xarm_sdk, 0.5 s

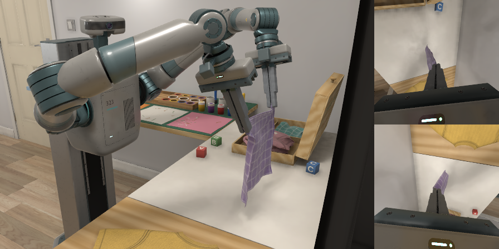R 706 -182 275, 25 31 -92, -97 4 -25, 2. L 703 40 278, 26 -31 -91, 96 5 26, 2. Base. Camera 980 -897 549, -49 80 -33, 85 52 -1
right.set_servo_cartesian([706.2, -181.9, 275.2, -164.5, 17.8, -87.3])
right.set_gripper_position(13)
left.set_servo_cartesian([703.3, 39.5, 278.4, 164.2, 18.4, 87.8])
left.set_gripper_position(12)
base.move(0.0, 0.0, 0.0)

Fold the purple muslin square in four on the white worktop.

right.set_servo_cartesian([706.2, -183.4, 275.7, -164.5, 17.8, -87.5])
right.set_gripper_position(0)
left.set_servo_cartesian([703.2, 41.1, 278.4, 164.3, 17.9, 87.9])
left.set_gripper_position(2)
